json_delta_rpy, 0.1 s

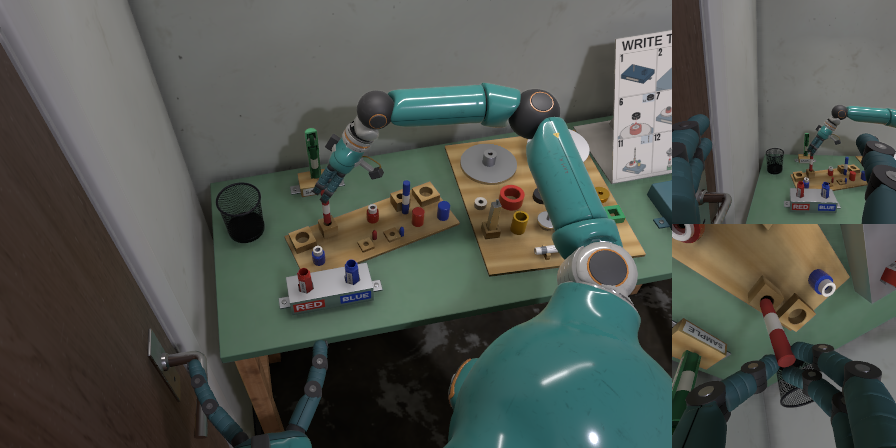R 632 -151 146, 35 34 -87, -35 91 22, 5, tips 0 -12 145, 12 14 147, -12 5 146. L 317 295 428, 77 -63 11, -63 -78 -3, 126, tips 0 75 145, 12 -74 147, -12 -74 147. Base. Camera 11 456 1068, 45 -46 -77, -76 -65 -6

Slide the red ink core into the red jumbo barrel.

{"right": {"position": {"x": -0.7, "y": -0.5, "z": 7.6}, "grip": 0.00}}
